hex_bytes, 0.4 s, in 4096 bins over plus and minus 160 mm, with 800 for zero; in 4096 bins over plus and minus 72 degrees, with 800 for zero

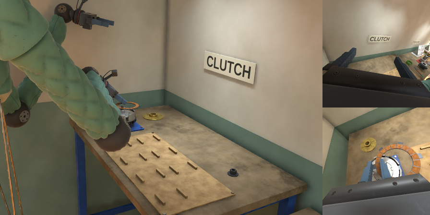R -166 466 1511, 66 63 42, 47 9 -88, 22. L -234 118 1560, 98 18 -6, -6 -2 -100, 110. Camera 1416, 1 31 95, 100 -4 0

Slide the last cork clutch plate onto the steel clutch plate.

7A26277FA8048017F0FFA8007FF7FF800800800000
